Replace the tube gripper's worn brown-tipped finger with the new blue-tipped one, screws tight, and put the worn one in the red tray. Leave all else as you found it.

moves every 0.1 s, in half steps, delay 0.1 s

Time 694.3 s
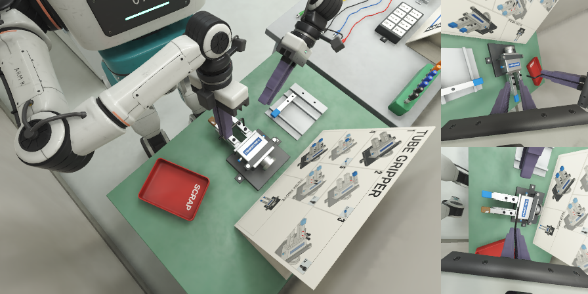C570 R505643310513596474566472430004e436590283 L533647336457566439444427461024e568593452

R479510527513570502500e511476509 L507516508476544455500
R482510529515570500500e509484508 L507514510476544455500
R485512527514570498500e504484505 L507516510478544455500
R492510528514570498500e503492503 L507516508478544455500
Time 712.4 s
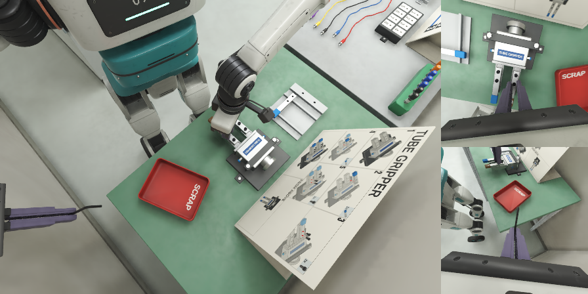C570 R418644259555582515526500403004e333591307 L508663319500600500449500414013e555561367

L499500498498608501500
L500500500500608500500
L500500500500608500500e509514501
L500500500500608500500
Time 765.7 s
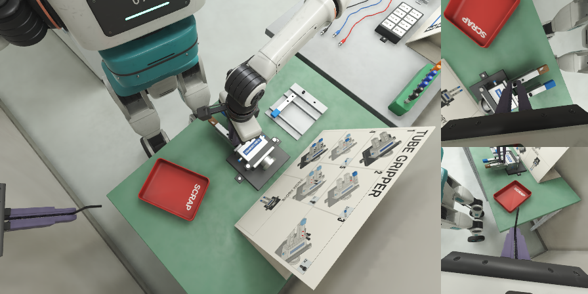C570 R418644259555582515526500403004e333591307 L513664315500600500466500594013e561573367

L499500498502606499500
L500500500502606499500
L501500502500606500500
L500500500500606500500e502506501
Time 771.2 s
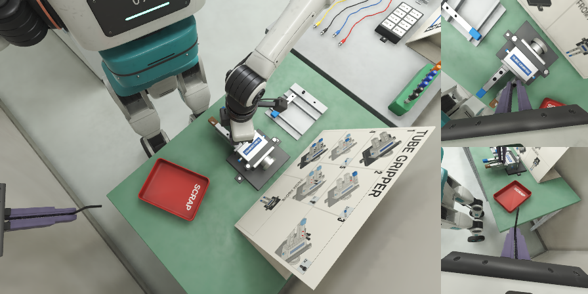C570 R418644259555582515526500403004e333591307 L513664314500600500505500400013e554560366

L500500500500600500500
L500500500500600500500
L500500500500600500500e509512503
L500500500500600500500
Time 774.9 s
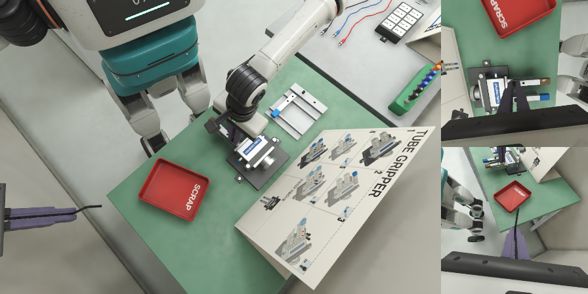C570 R418644259555582515526500403004e333591307 L513663315500600501418499557008e560571367

L501498498499400498500
L501498498498400499500
L501496498498400499500
L501496498500398500500e489478499
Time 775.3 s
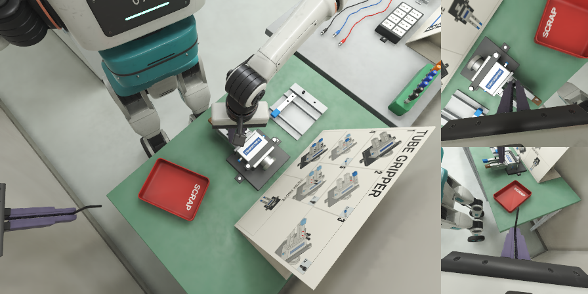C570 R418644259555582515526500403004e333591307 L513663315500600500401500485008e559568367

L501496498500398500500
L501496498499400498500
L501496498499400498500
L501498498499424498500
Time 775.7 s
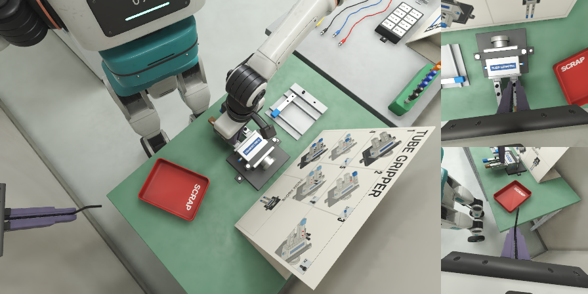C570 R418644259555582515526500403004e333591307 L512663315500600500440500420008e557564367

L502500499500464500500
L502500499500490500500
hold
hold
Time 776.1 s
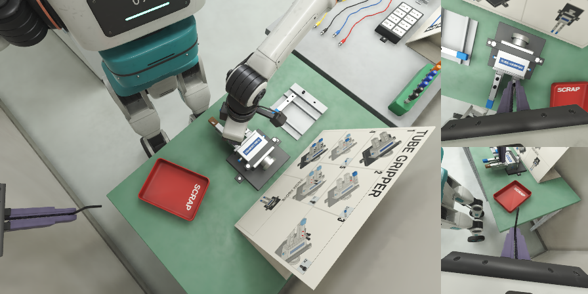C570 R418644259555582515526500403004e333591307 L513663314500600500471500404008e556562366

hold
L501478502
L506456505500504500500
L531458518500520500500
L561476534500538500500
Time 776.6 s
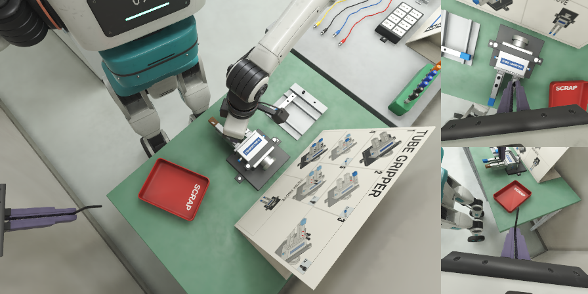C570 R418644259555582515526500403004e333591307 L513658315500600500470500405008e556560369

L583492546500548500500e551506577
L594502553502554499500e550514583
L596506554502556499500e547524586
L596508554502558499500e539526586
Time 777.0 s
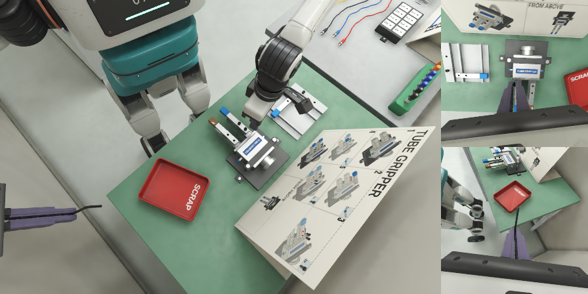C570 R418644259555582515526500403004e333591307 L530655324500600499440499420008e567561385

L596508554499558498500e534532590
L594506555499558498500e532550591
L594506555502558499500
L598508554502558499500
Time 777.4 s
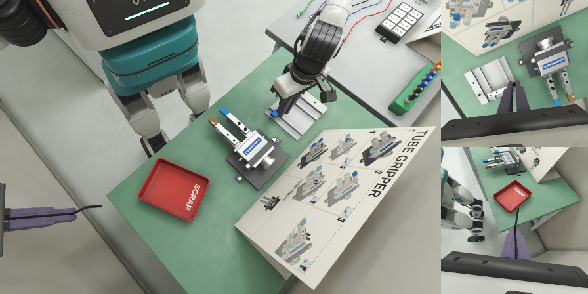C570 R418644259555582515526500403004e333591307 L551657336500600499412499453008e575570405

L596508554501558498500
L594508553499556498500
L583512546499550498500
L568520538501542498500
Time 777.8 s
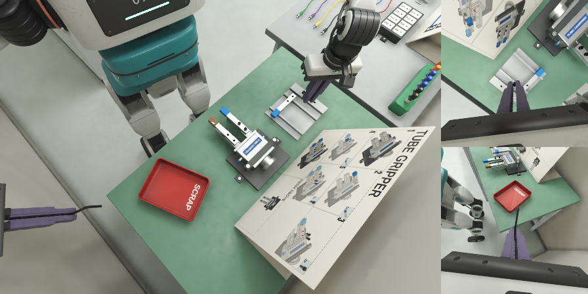C570 R418644259555582515526500403004e333591307 L572658348499600499400499495008e577578422

L540534521502526499500
L515542508
L504528501499502498500
L500510500
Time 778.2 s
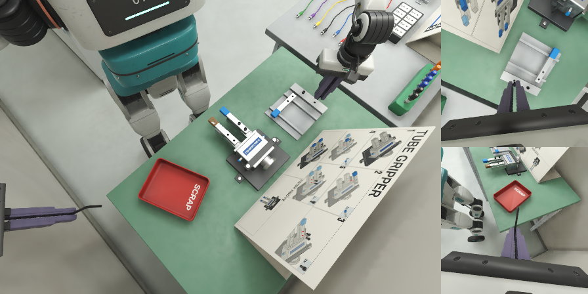C570 R418644259555582515526500403004e333591307 L582665354499600500401499515008e577582427

L498500501500500500500
L500500500
hold
hold
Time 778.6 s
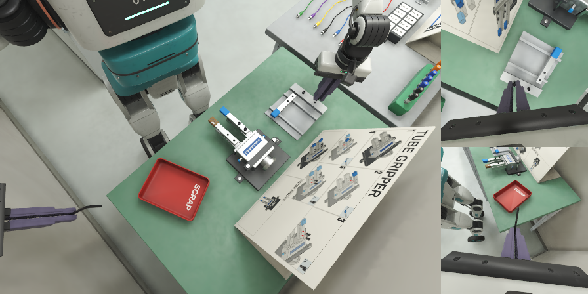C570 R418644259555582515526500403004e333591307 L582666354500600500401500516008e577582427

hold
L498510501
L498518501
L500518500
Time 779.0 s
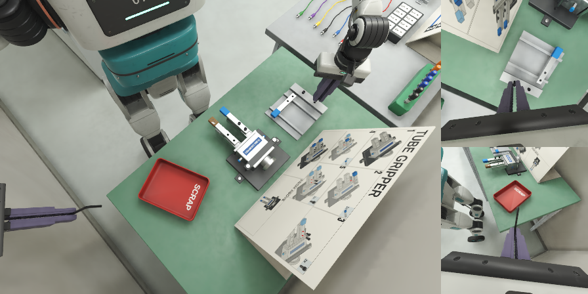C570 R418644259555582515526500403004e333591307 L582668354500600500401500515008e577583427

L500514500
L500514500
L500514500
hold
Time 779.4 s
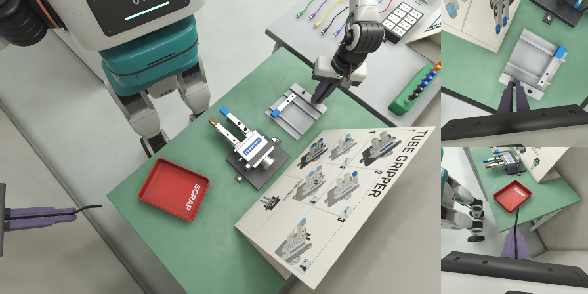C570 R418644259555582515526500403004e333591307 L582671354500600500401500515008e577583426

hold
hold
L500500500500500500510
hold
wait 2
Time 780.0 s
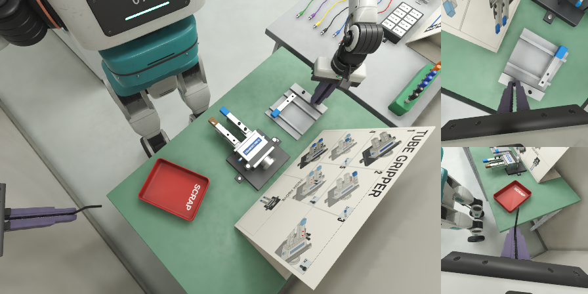C570 R418644259555582515526500403004e333591307 L582672354500600500401500515017e577584426

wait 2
L500492500
L500478500
L500468500
L500468500
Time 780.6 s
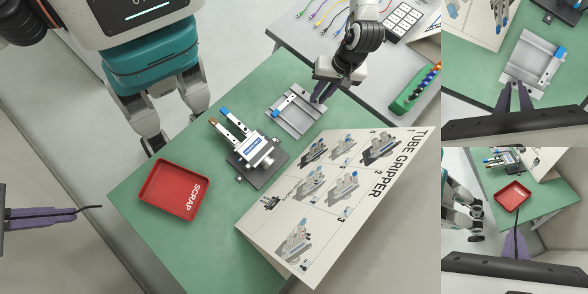C570 R418644259555582515526500403004e333591307 L582670354500600500401500516018e577583426

L481468491497494497518
L447464478491482492500
L424466469488472489500
L418468464486470488500
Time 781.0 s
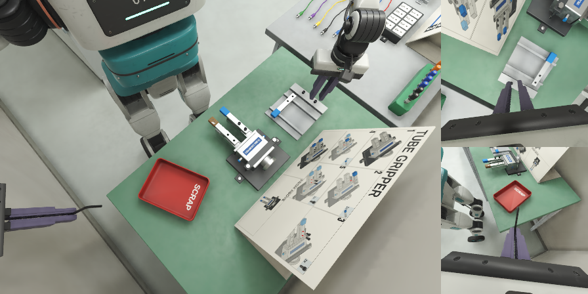C570 R418644259555582515526500403004e333591307 L576662352503600497400503509018e576582428

L416472463484470488500
L416476463483470491500
L413480462481468491500e499466442
L413484462479468492500
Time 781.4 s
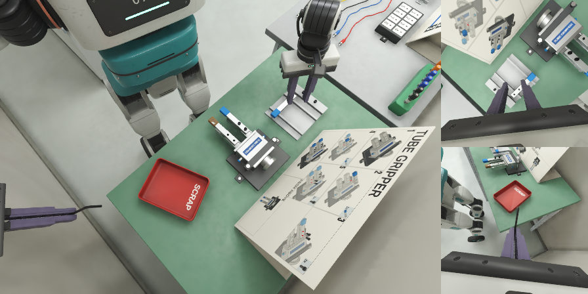C570 R418644259555582515526500403004e333591307 L558656344514598487402512486036e577578421

L414488464479470494500
L412494464480470496500
L412498464477470494500
L413500462475470495500e459476372
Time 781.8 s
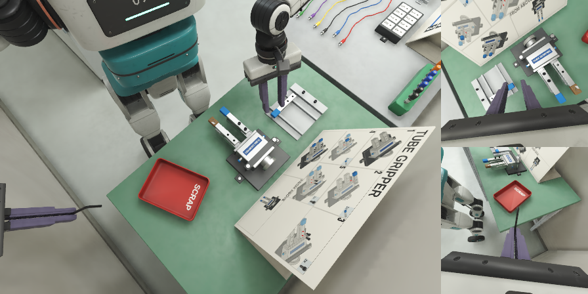C570 R418644259555582515526500403004e333591307 L539653335525594477409514461036e575571401

L413504462476470497500e443482367
L411508462476472497500e432496366
L411512462474472497500e418512370
L414516464473472500500e403522381
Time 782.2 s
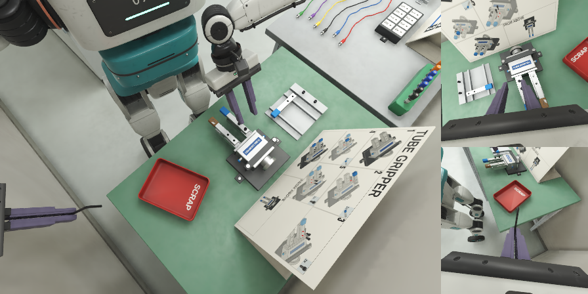C570 R418644259555582515526500403004e333591307 L519654327535588467420509440036e562567372

L433514472479480500500
L469506488
L495502497498498501500
hold
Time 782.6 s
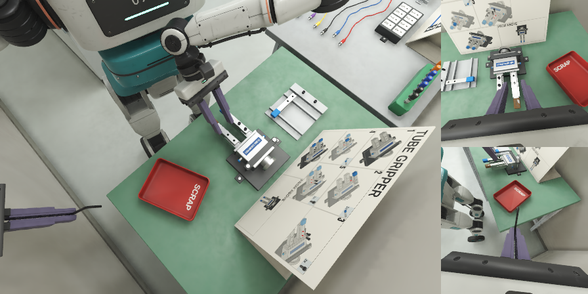C570 R418644259555582515526500403004e333591307 L505656321541582460430501429036e547571353

hold
hold
L501500502
hold
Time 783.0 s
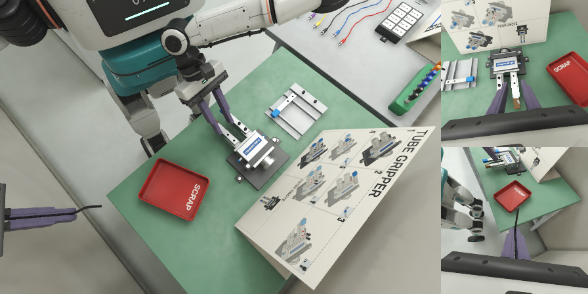C570 R418644259555582515526500403004e333591307 L506656321541582460430500429036e547571353

hold
hold
L500516500500500500496
L500532500
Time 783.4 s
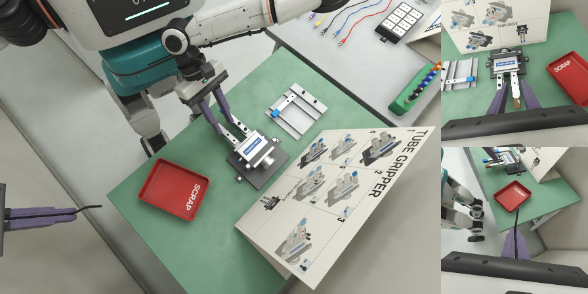C570 R418644259555582515526500403004e333591307 L506657321541582460430500429036e547571354

L500534500
L500526500500502500500
L498520501
L500516500
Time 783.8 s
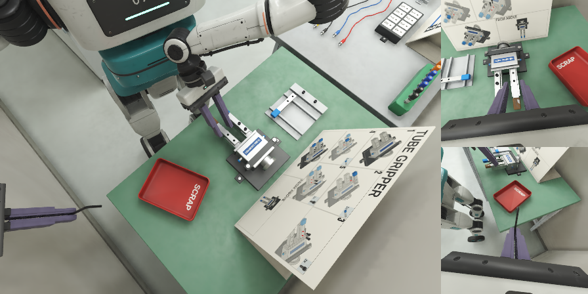C570 R418644259555582515526500403004e333591307 L506663321541582460430500429032e546576352

L500510500
hold
hold
L500498500500500500468
hold
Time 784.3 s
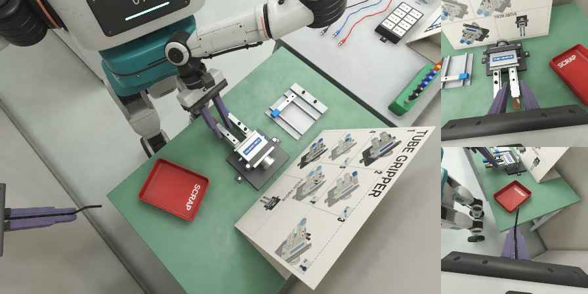C570 R418644259555582515526500403004e333591307 L506665322541582460429500429032e546577351

hold
hold
hold
hold
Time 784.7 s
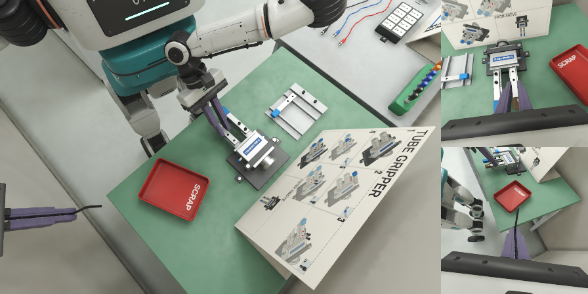C570 R418644259555582515526500403004e333591307 L506665322541582460430500429015e546577351

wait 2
L500480500
L499458498
L493442490500502500500e500460513
L481438479500506500500e492456509
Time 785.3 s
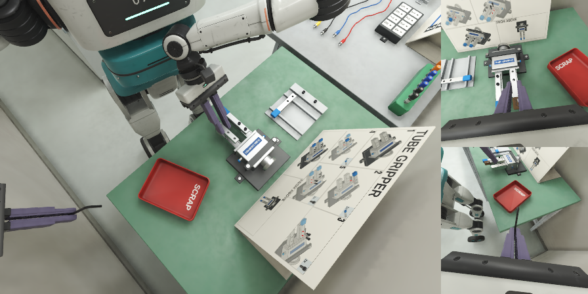C570 R418644259555582515526500403004e333591307 L505659321541582460429500429015e547574352

L461458453500510500500
L443484430500514500500
L436498419500518500500
L433500418498520501500
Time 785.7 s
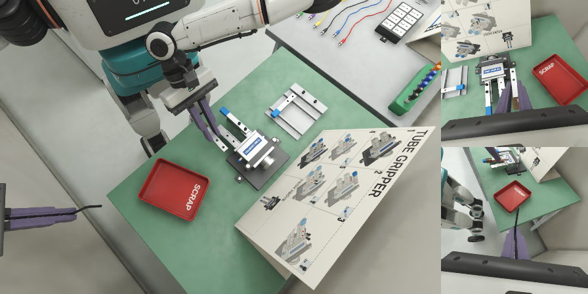C570 R418644259555582515526500403004e333591307 L496652309537582457424501435015e541569350

L431502419496520501500
L432502416498520501500e450508473
L432502416498520501500e449508476
L436504419498520501500e454514479
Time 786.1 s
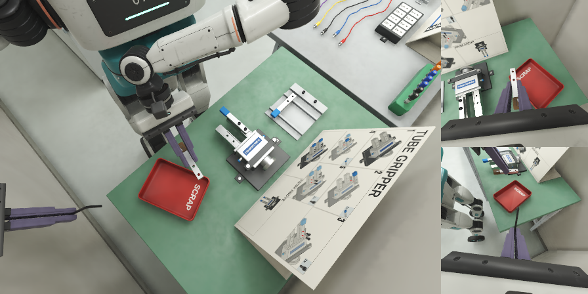C570 R418644259555582515526500403004e333591307 L481652291531582452415501447015e530572344

L447514435498518501500e459520481
L460526452498512501500
L477542472498508501500
L493552490
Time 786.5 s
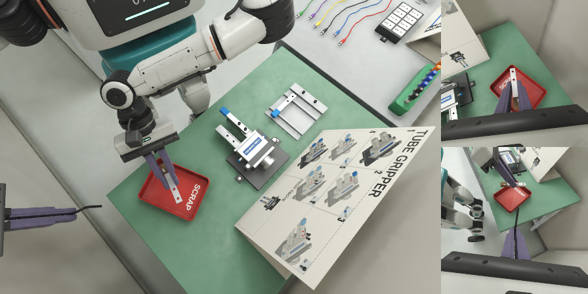C570 R418644259555582515526500403004e333591307 L470656278526582449410501456015e520576339

L499536498
L500512500
hold
hold
hold
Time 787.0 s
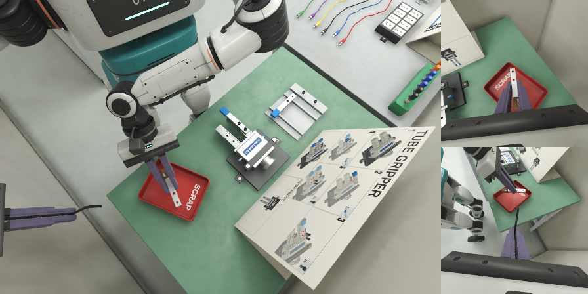C570 R418644259555582515526500403004e333591307 L470662278525582448410500457015e519580338

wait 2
L502522501
L503542503
L503548503
L502540501500498500500
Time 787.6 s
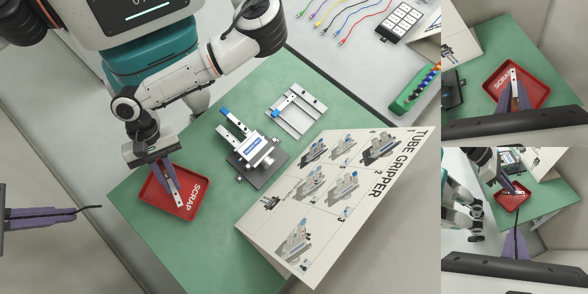C570 R418644259555582515526500403004e333591307 L471668278525582448410500457015e519583338

L501530502
L500520500
L500510500
hold
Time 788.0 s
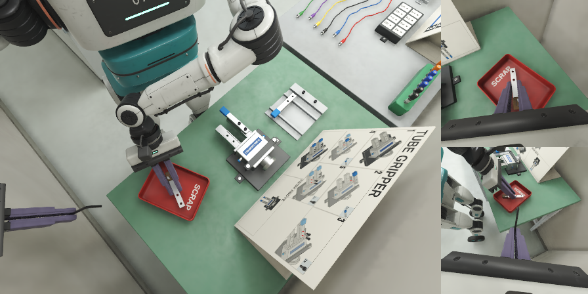C570 R418644259555582515526500403004e333591307 L471674278525582448410500456015e517587337

L500502500
hold
hold
L500502500500500500515
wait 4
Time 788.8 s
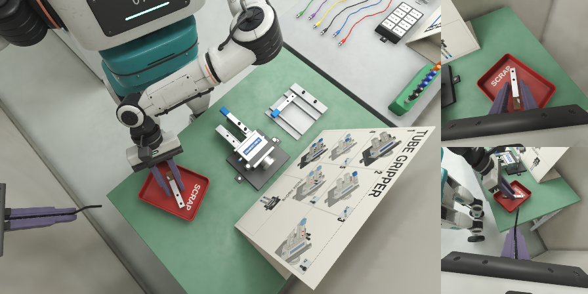C570 R418644259555582515526500403004e333591307 L471674278525582448410500456030e517587337

hold
L499482504
L494450514
L490428522e506452506
L489424524e507450508
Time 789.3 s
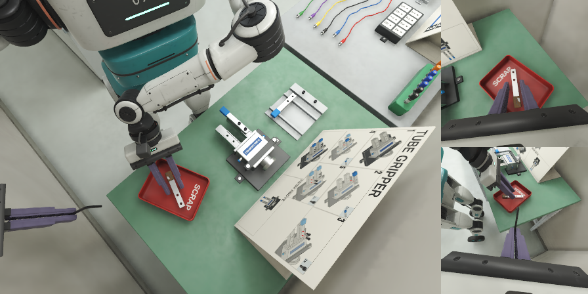C570 R418644259555582515526500403004e333591307 L470669280525582448410500456030e518584337

L510436533500490508506e532460515
L551458549503472522500
L579474560503458530500
L586482564504452532500
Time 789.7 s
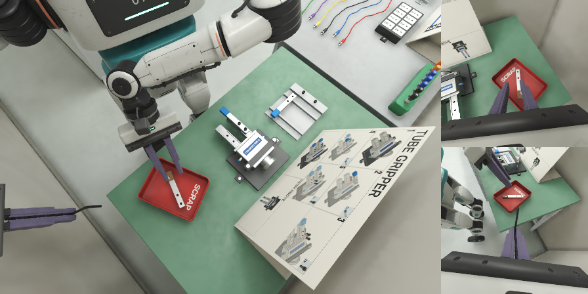C570 R418644259555582515526500403004e333591307 L473655288523584451415493448035e527576341

L587486565506450532500
L587488565507448529500e596500567
L589492565509448529500
L587494565508448527500
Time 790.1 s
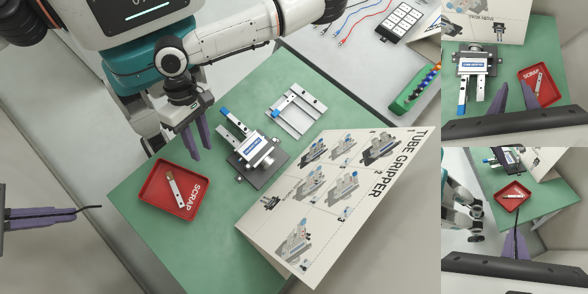C570 R418644259555582515526500403004e333591307 L492652302518590461443478421036e549576354

L588498567510446526500
L588502567510444524500
L589506567511444522500e560512599
L588508567512446519500e549510600
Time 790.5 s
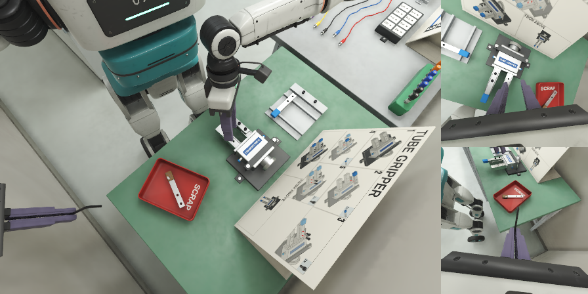C570 R418644259555582515526500403004e333591307 L512650316513595473483475405036e567580374

L588510567512444519500e540514603
L588512567512444517500
L587516565513446515500
L585518566514446512500
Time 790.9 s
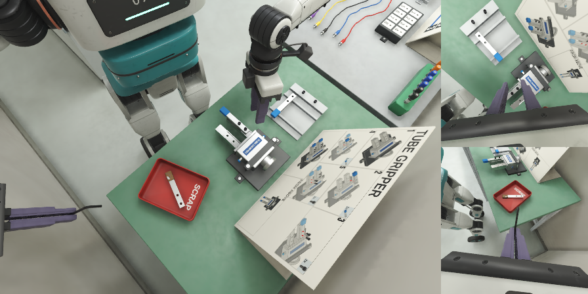C570 R418644259555582515526500403004e333591307 L533653333506599486532485407036e577584403

L585522566516444512500
L584524564516444510500
L565532549512458507500
L530546524507482502500
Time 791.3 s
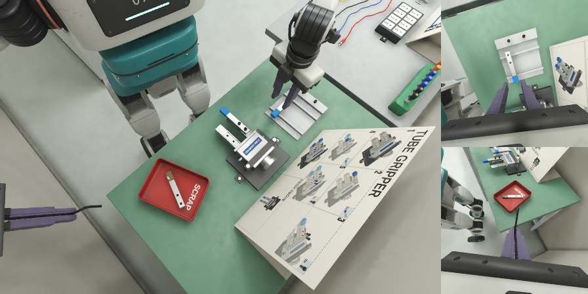C570 R418644259555582515526500403004e333591307 L550657345501600497565497424036e578587417

L506542505e500504500
L499520498
L499502498499500498500
hold
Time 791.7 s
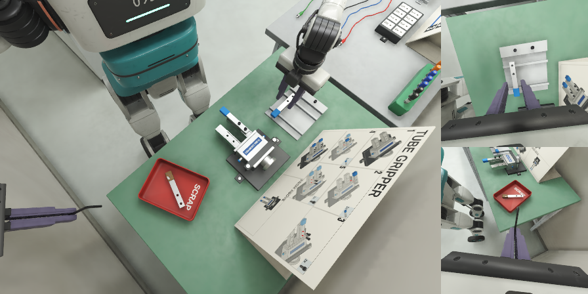C570 R418644259555582515526500403004e333592307 L554665348500600500571500430036e578589419

hold
hold
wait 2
L500516500500500500496
L499530498
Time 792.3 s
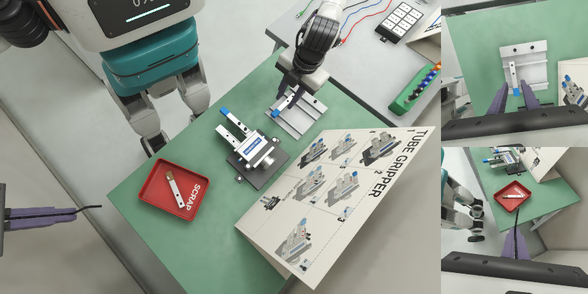C570 R418644259555582515526500403004e333592307 L554664348500600500571500430036e578589419

L501530498
L500522500
L500518500
L500516500
